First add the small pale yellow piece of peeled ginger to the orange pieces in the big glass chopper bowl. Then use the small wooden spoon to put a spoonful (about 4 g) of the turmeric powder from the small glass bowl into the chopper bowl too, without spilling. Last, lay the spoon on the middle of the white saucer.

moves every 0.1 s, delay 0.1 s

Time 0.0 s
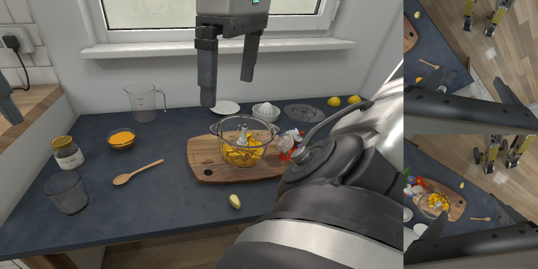C535 R512530324500600500441500419110e582491311 L446524280500600500441500419110e418486216

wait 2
R501503502500502500500
R502507506499504500500
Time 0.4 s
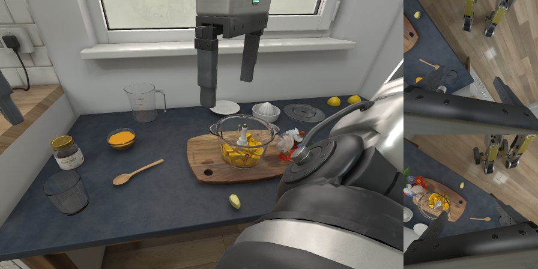C535 R513530324500600500441500419110e582491311 L446524280500600500441500419110e418486216

R504511509499506501500
R505515512499508501500
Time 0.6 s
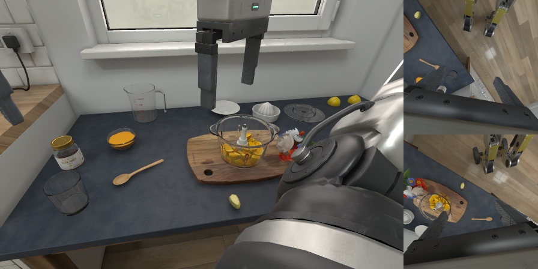C535 R513532326500600499438499421110e582491312 L446524280500600500441500419110e418486216

R507519514499510500500
R508524516498512500500
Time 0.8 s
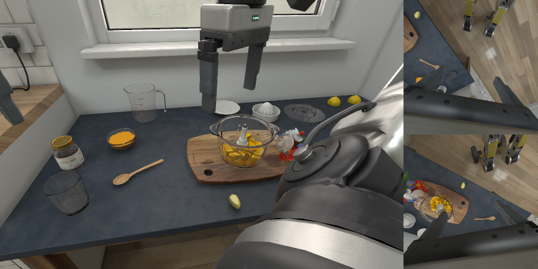C535 R514535328499600498433498426110e583494312 L446524280500600500441500419110e418486216

R508529516497513500500
R509533515497513499500e506515505
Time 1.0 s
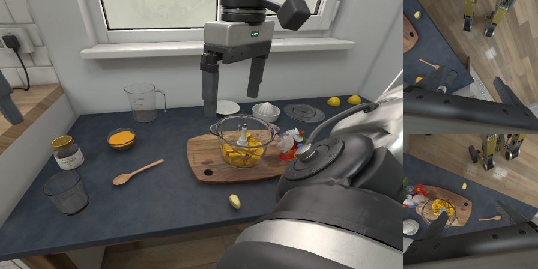C535 R516541332499600497426497432110e585497313 L446524280500600500441500419110e418486216

R509536513497513499500e506518507
R509539511497513498500e506520508
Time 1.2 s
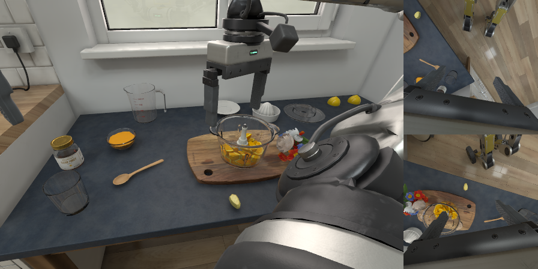C535 R518548335499600494420496440110e586500314 L446524280500600500441500419110e418486216

R508541508497512498500e504520508
R507542505497511498500e504520507
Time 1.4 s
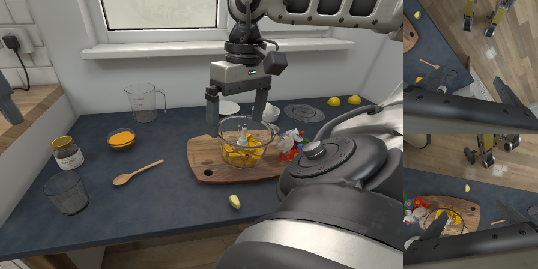C535 R520557337500600491415495448110e587504316 L446524280500600500441500419110e418486216

R506541502497510497500e503519508
R505540499497508497500e501519508
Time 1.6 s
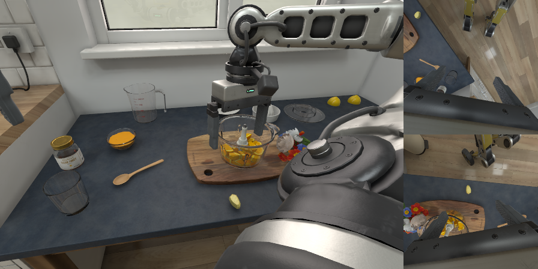C535 R521566338500599489411495456110e588509318 L446524280500600500441500419110e418486216

R504537496497507497500e501518507
R504534494497506497500e499516507
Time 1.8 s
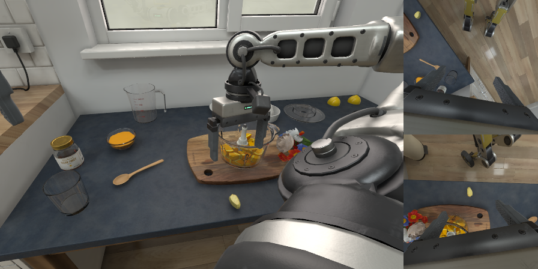C535 R522575338502599486408496461110e589512319 L446524280500600500441500419110e418486216

R503530493498505497500e498514507
R502526493499503497500e499512506
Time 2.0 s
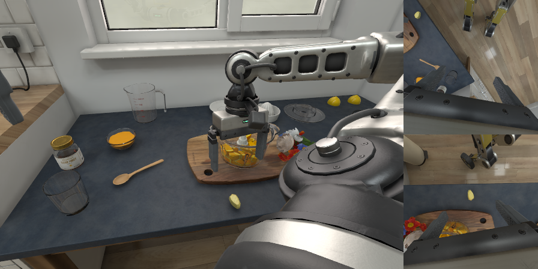C535 R523582336504599484406498465110e588516321 L446524280500600500441500419110e418486216

R501521494499502498500e500509504
R501516495499502499500e498506503
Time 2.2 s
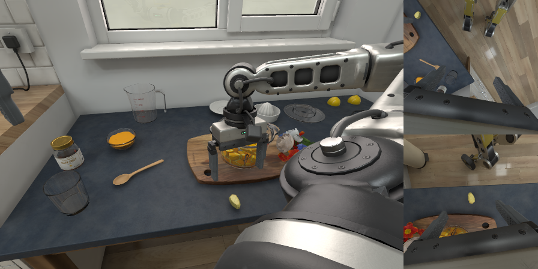C535 R523588335505598483406499467110e588519322 L446524280500600500441500419110e418486216

R500510496499501499500e498505503
R500505497e501504501
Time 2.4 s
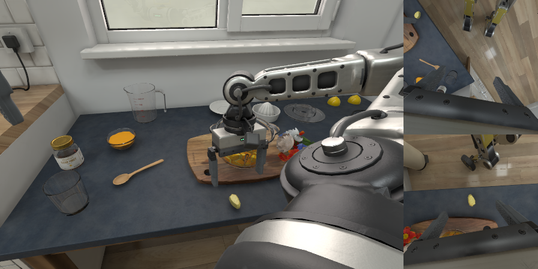C535 R524591334506598482405500468110e588520323 L446524280500600500441500419110e418486216

Re500501500
hold
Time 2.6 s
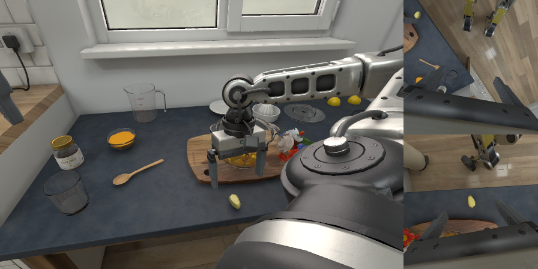C535 R524591333506598482405500468110e588521323 L446524280500600500441500419110e418486216

R500500500
hold
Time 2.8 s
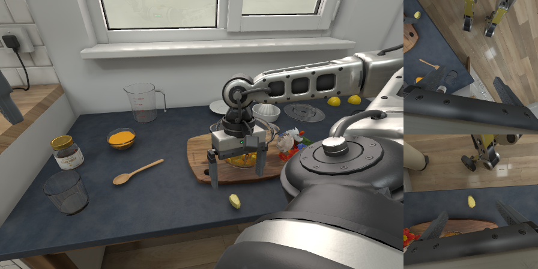C535 R524591333506598482405500468110e588521323 L446524280500600500441500419110e418486216

R500501500500501500485
R500506500
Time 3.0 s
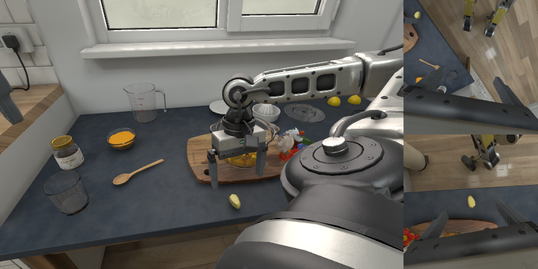C535 R524591333506598482405500468105e588521323 L446524280500600500441500419110e418486216

R500513500500500500464
R500524501500500500500
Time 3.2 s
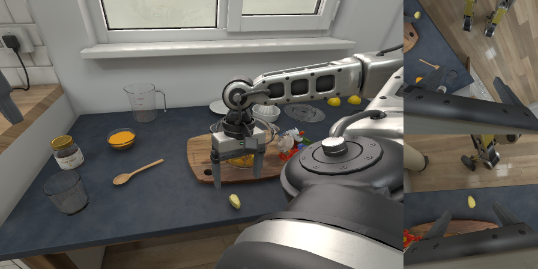C535 R524593333506598482405500469080e588521324 L446524280500600500441500419110e418486216

R501533501500501500482
R501536500
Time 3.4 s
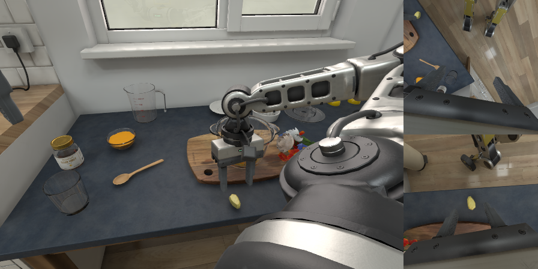C535 R524599333506598482405500469048e587521325 L446524280500600500441500419110e418486216

R500532500
R500524500
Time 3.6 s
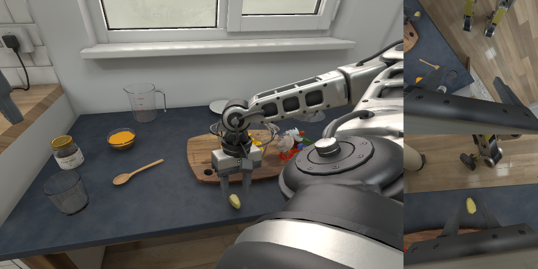C535 R524607333506598482405500470047e585523327 L446524280500600500441500419110e418486216

R500515500
R500507500
